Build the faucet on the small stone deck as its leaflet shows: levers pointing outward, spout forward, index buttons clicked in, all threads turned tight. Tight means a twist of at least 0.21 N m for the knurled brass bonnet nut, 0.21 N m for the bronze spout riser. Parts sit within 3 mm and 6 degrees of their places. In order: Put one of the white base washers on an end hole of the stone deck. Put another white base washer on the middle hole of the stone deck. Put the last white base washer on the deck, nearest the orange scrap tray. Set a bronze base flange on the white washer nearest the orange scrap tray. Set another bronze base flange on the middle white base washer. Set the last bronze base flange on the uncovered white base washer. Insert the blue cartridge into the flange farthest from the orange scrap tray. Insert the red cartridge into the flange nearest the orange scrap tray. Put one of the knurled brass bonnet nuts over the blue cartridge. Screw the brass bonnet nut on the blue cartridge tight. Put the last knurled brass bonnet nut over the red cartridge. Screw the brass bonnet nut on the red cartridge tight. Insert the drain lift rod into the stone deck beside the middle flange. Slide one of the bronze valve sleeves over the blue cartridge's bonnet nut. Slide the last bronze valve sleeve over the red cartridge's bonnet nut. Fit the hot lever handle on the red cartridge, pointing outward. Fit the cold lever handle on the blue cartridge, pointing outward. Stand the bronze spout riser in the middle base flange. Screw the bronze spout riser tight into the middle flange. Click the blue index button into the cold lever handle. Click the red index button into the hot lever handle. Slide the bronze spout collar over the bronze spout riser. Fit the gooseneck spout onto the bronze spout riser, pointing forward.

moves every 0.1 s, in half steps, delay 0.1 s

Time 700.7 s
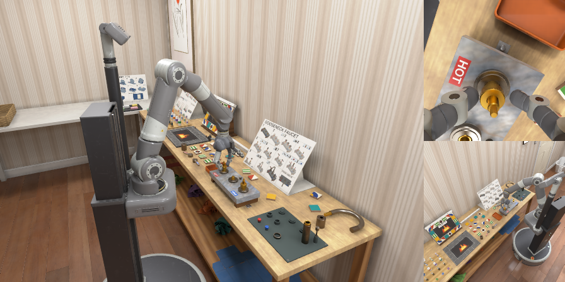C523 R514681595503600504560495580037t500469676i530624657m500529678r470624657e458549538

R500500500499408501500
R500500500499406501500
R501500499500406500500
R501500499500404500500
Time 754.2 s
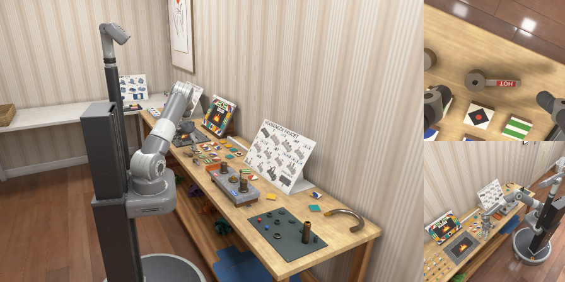C523 R457690681499600501429498570104t500435676i530622659m500563678r470624657e462582589

R501498499500500500500
hold
hold
R500510497
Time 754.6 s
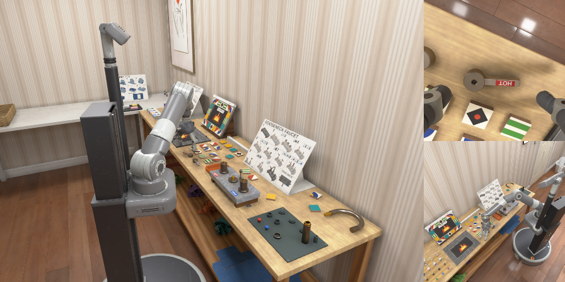C523 R457690681499600501428498570104t500435676i530622659m500563678r470624657e462582589

R500522497
R501538499
R501544501
R500540500
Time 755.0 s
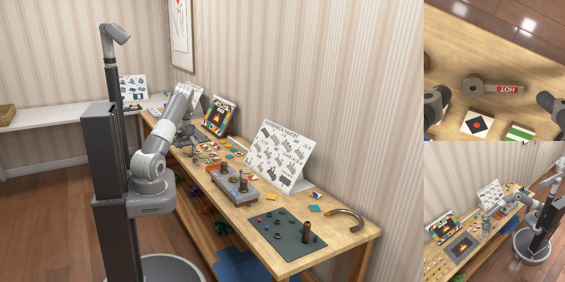C523 R457696681499600501429498570104t500435676i530622659m500563678r470624657e463584591

R500526500
R501512499
R501504499
hold
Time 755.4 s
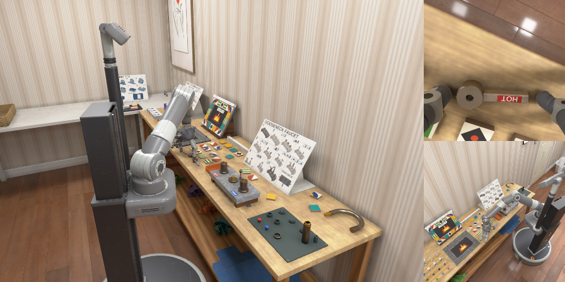C523 R457701681499600501429498570104t500435676i530622659m500563678r470624657e463587592

hold
Rt500504500i500503497m500496500
Rt500505500m500495500
Rm500495500
Ri500503497m500495500
Rt500502500m500495500
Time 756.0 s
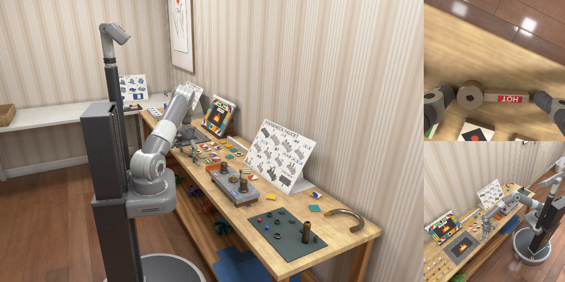C523 R457701681499600501429498570096t500439676i530622660m500559678r470624657e464587592

Rt500502500m500495500
Rt500503500m500495500
Rt500503500m500495500
Rt500504500m500495500
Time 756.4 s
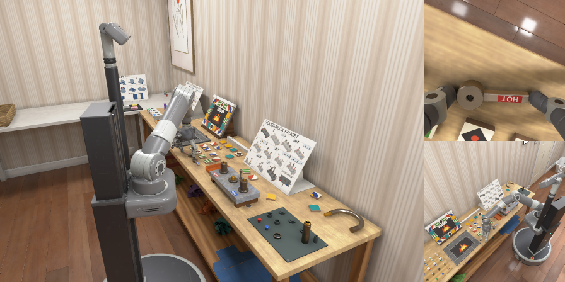C523 R457701681499600501429498570088t500441676i530621660m500553678r470624657e464587592

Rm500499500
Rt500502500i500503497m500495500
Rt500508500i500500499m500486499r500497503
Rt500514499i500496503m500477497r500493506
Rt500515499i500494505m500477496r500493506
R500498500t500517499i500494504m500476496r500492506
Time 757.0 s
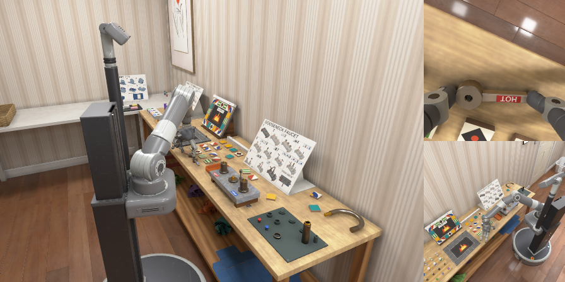C523 R457701681499600501429498570083t500443676i530615665m500549678r470620661e464587592

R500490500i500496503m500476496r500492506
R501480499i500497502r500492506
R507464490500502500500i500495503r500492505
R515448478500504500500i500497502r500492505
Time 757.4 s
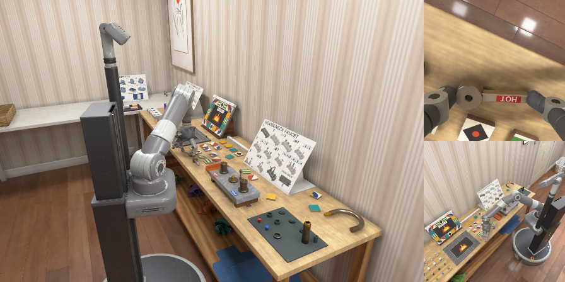C523 R457698681499600501429498570083t500443676i530610669m500549678r470611668e463586592

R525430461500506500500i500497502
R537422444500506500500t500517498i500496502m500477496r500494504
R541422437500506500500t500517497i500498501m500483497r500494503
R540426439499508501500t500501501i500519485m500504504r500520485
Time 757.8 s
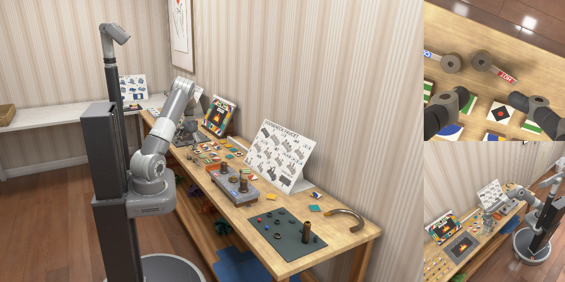C523 R464683671499600502432498573042t500460675i530605672m500525674r470603673e464575582

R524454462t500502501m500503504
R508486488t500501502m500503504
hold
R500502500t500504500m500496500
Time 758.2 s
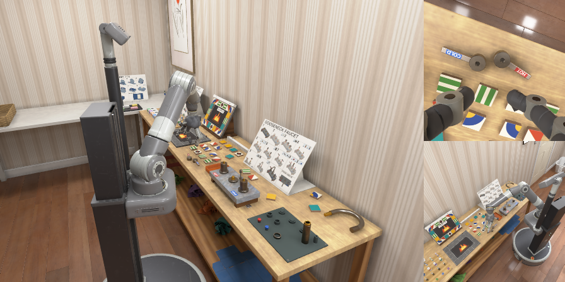C523 R468675665498600502434498575037t500464676i530624658m500525678r470623658e465567572

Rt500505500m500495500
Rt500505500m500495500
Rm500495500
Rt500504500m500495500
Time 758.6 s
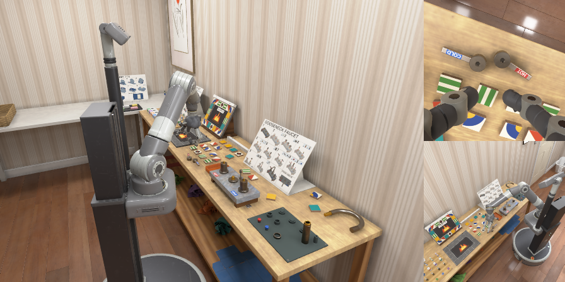C523 R468675664498600501434498575027t500469676i530625657m500519678r470624657e465567573

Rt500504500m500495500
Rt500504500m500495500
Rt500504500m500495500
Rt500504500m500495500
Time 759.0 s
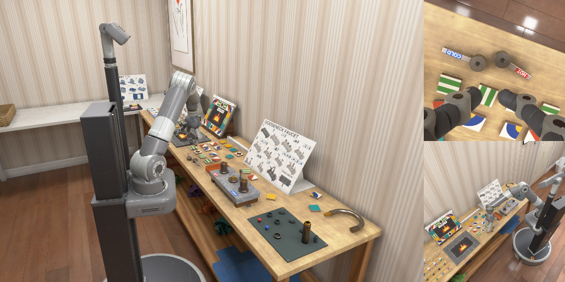C523 R468675664498600501434498575017t500473676i530625657m500514678r470624657e465567573

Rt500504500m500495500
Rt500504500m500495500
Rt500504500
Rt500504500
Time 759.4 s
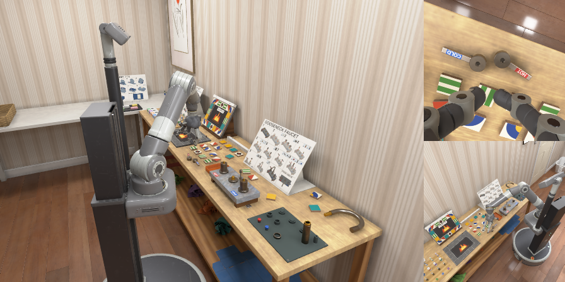C523 R468675664498600501434498575007t500478676i530625657m500508678r470624657e465567573

Rt500504500
Rt500504500
R494496503500510500500t500498500m500513500
R482486514500536500500t500488500m500521500
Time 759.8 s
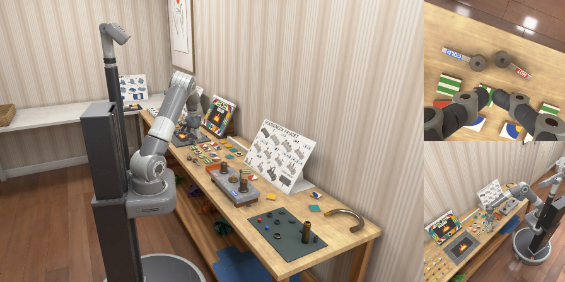C523 R468675665498600501435498576002t500482676i530625657m500507678r470624657e465567573

R470496524500556500500t500480500m500528500
R469540526500560500500t500474500m500529500
R473576521500554500500t500472500m500529500
R482578514500538500500t500471500m500528500
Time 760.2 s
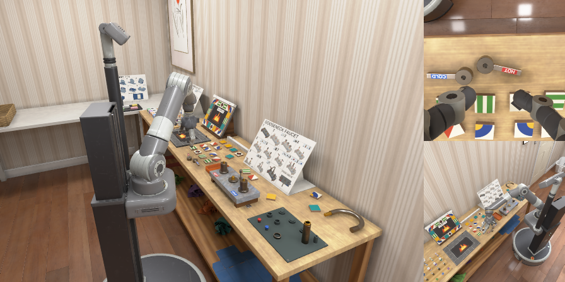C523 R462680669499600502470498595053t500462676i530625657m500538678r470624657e461569577

R490556508501520499500t500477500m500521500
R497526503
R497506500
hold
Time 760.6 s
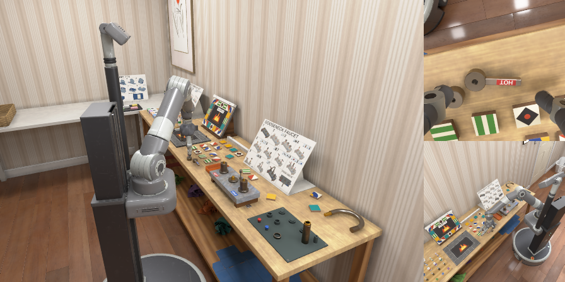C523 R460690671500600502483498599102t500437676i530625657m500562678r470624657e460574583

hold
hold
R500510500
R500522500
R500538500
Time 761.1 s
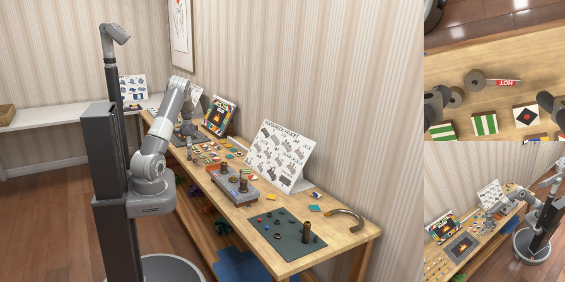C523 R460690671500600502483498598104t500435676i530625657m500563678r470624657e460574583

R499546499
R499540499
R500526500
R501512499
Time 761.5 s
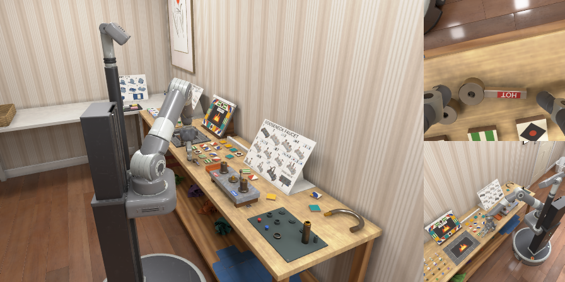C523 R460699671500600502483498598104t500435676i530625657m500563678r470624657e461577586

hold
hold
R500500500
Rt500506500m500497500
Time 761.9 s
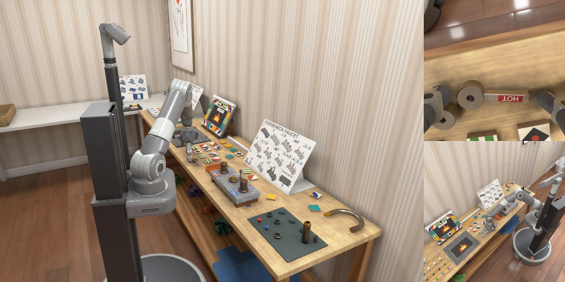C523 R460701671500600502483498598104t500435676i530625657m500563678r470624657e461578587

Rt500507500m500496500
Rt500506500
Rt500502500m500496500
Rt500501500m500496500
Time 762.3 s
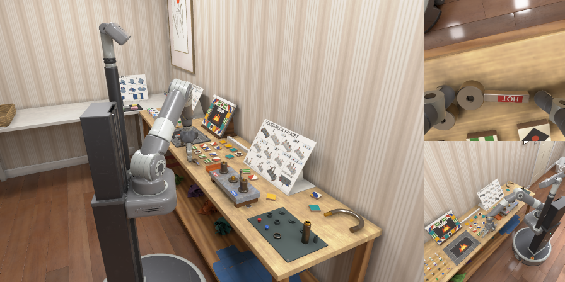C523 R460701671500600502483498598096t500441676i530625657m500559678r470624657e461578587

Rm500496500
Rt500502500m500495500
Rt500503500m500495500
Rt500503500m500495500
Rt500503500m500495500
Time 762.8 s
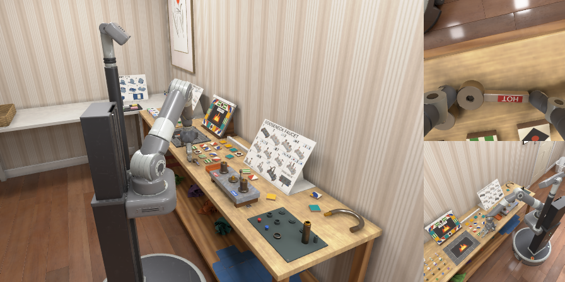C523 R460701671500600502483498598087t500442676i530625657m500553678r470624657e461578587

Rt500503500m500500499
Rt500501500i500500501m500496500
Rt500507500i500495505m500488499r500495504
Rt500512499i500493506m500478497r500493506
Rt500515499i500491508m500477497r500492506
Rt500517498i500492507m500476496r500492506
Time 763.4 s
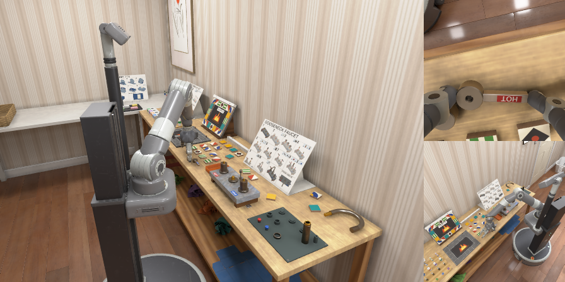C523 R460701671500600502483498598084t500443676i530621660m500550678r470621660e461578587

Ri500492506r500492506
R500498500t500517499i500492506r500492505
Rm500475497r500492505
Rr500492505
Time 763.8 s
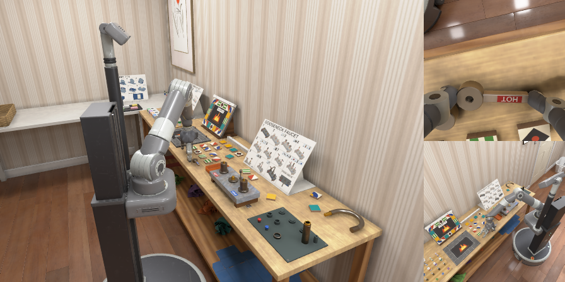C523 R460701671500600502483498598082t500444676i530610669m500550678r470611667e461578587

Ri500499500r500492505
Rt500516499m500475496r500492505
Rr500492504
Ri500496502
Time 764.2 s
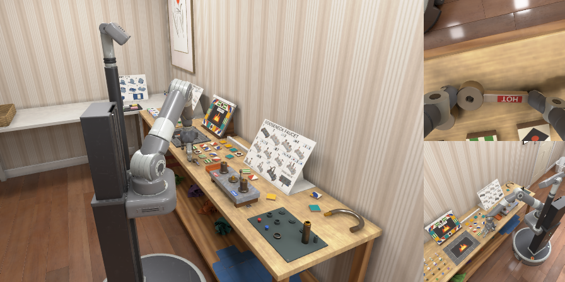C523 R460701671500600502483498598082t500445676i530607671m500550678r470602673e461578587

R501498499i500493504
Ri500493504r500497501
R500498500
R500494500i500496502
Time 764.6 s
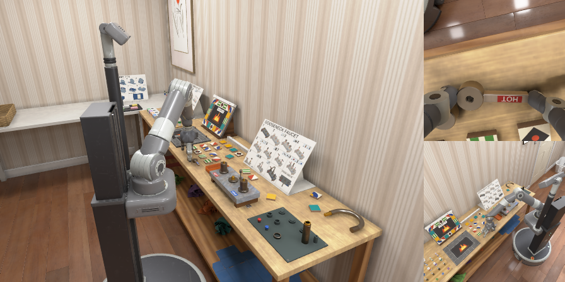C523 R460701671500600502483498598082t500445676i530602673m500550678r470596676e461578586

R500488500
R501474496
R505460491500498500500
R515446478500496500500i500498500
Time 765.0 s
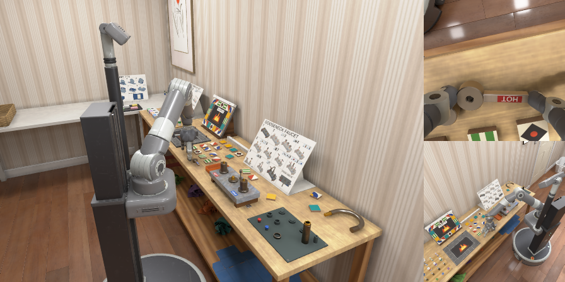C523 R460698671500600502483498598082t500445676i530598675m500550678r470595676e461577585

R528432460499496501500
R536424449499496501500i500498501
R539420446500494500500
R540426444500494500500
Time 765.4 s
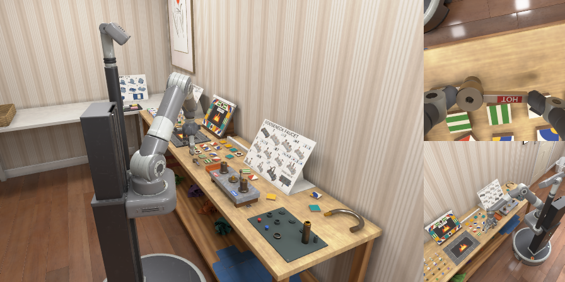C523 R466684663499600502480498598082t500444676i530596675m500550678r470595676e461567575

R543432441497494500500
R548442435497494500500
R552452428499492501500
R556466424499492501500
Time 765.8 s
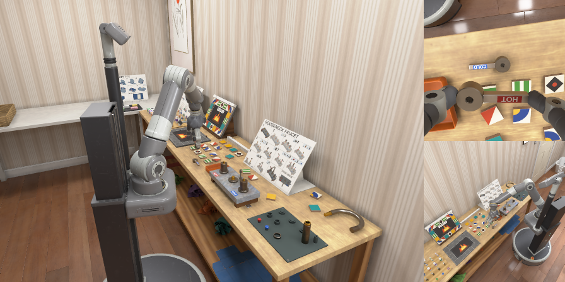C523 R475669650500600503475497597082t500444676i530596676m500550678r470595676e460558560

R559482421497492500500
R560494419499492499500
R558496418499492499500
R558498418497492500500
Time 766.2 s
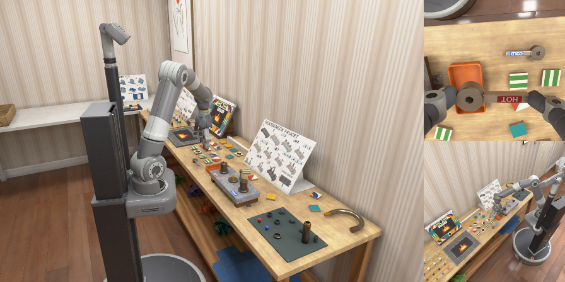C523 R488665633499600503468497595082t500444676i530596676m500550678r470595676e459552547

R558500418497492500500
R560500419500492500500
R558498418500492500500
R553498427497492500500
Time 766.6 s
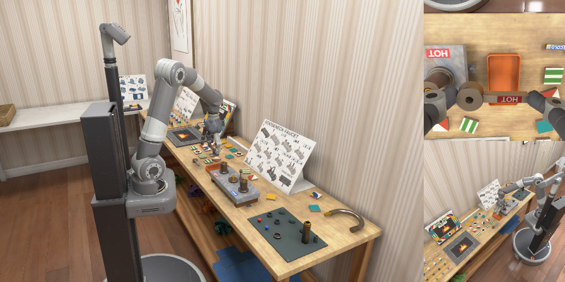C523 R501664614499600503462497593082t500444676i530596676m500550678r470595676e457549538

R541500443497494500500
R527500465
R512498484
hold
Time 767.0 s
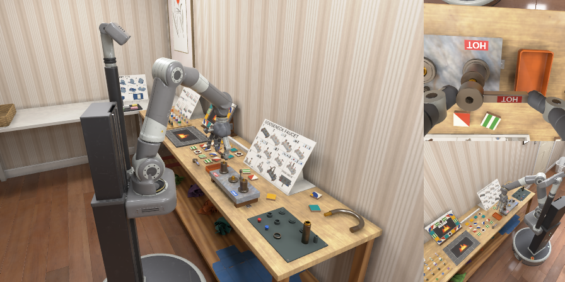C523 R510664602499600502458497591082t500444676i530595676m500550678r470595676e456547533

hold
hold
hold
hold
R500500500
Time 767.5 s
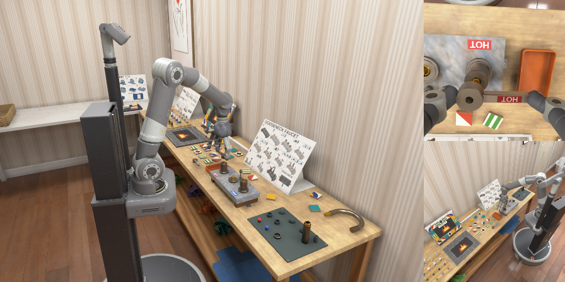C523 R511664601499600502458498591082t500444676i530595676m500550678r470595676e456547533

hold
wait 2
R497510500503502497500
R496518502504504496500
R496516502
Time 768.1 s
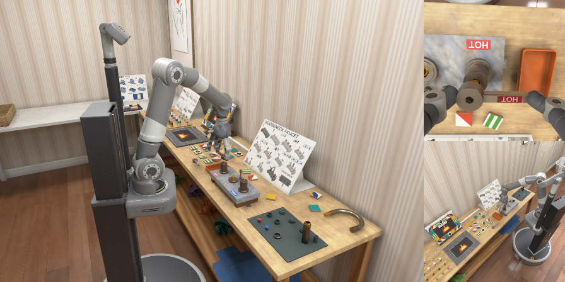C523 R510666601500600503459498591082t500444676i530595676m500550678r470595676e456547533

R499510501
R500508500
R500510500
R500512500
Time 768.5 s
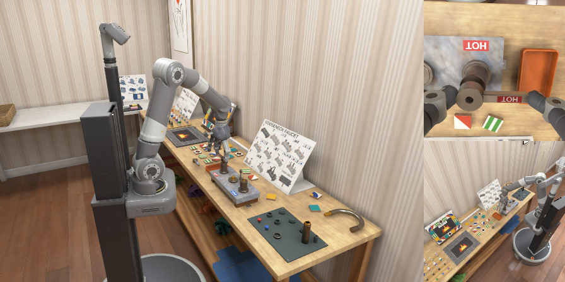C523 R510669602501600503460497592082t500444676i530595676m500550678r470595676e457548534

R500512500
R501512499
R500514500
hold
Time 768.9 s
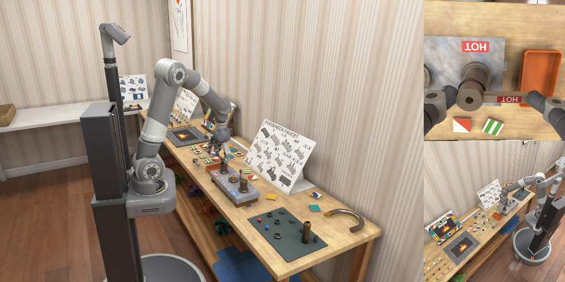C523 R510672602501600503460497592082t500444676i530595676m500550678r470595676e458548535

hold
hold
hold
R499502499t500508500m500488499
Rt500499500m500499500
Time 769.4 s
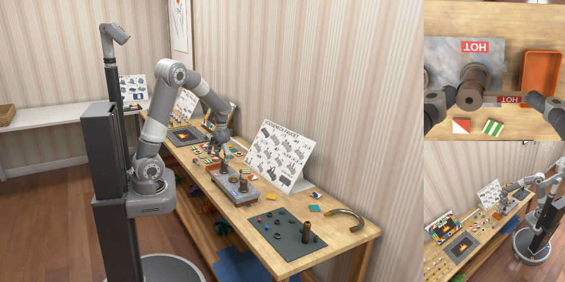C523 R510673602501600503460497592082t500444676i530595676m500550678r470595676e459548535

R500500500t500498500m500501500
Rt500497500m500503500
Rt500497501m500503500
Rt500491501i500508496m500510500r500509496
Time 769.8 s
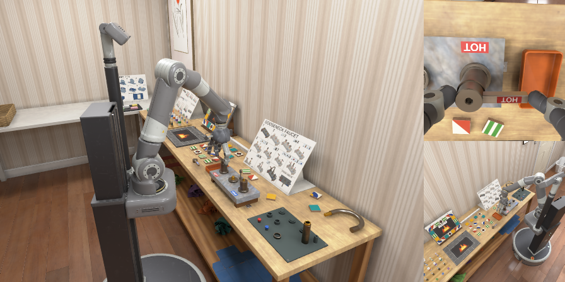C523 R510673602501600503460497592088t500442676i530595676m500552678r470595676e459548535

Rt500488500i500517490m500513500r500517491
Ri500521487r500517490
Rt500494499i500519487r500516489
Rt500499499i500513490r500514489
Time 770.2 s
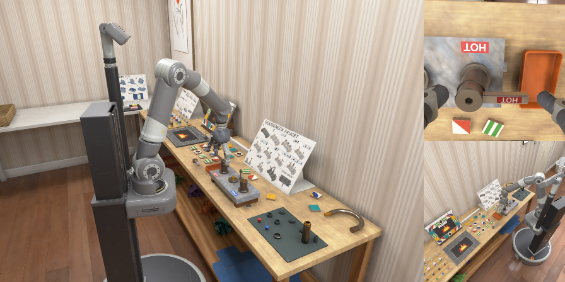C523 R510673602501600503460497592110t500431676i530613666m500564678r470610668e459548535

Rt500502499i500508493r500511492
Ri500505496r500507495
Rt500502500r500503497
Rr500501499
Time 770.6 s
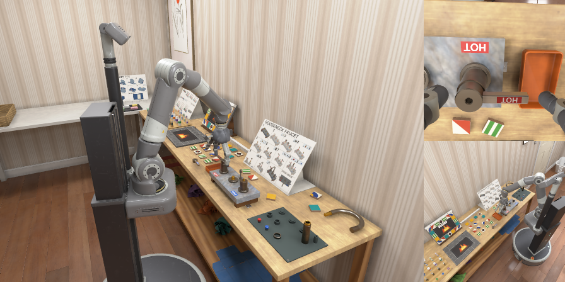C523 R510673602501600503460497592110t500432676i530624657m500565678r470624658e459548535

Rr500501499
Rr500504496
R500484500
R499458501r500503497
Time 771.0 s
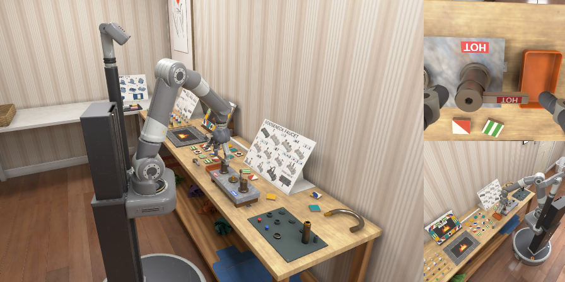C523 R510672602501600503460497592110t500432676i530624657m500565678r470622659e459548535

R485452519r500504496
R463468550
R445486572499502501500
R440496578
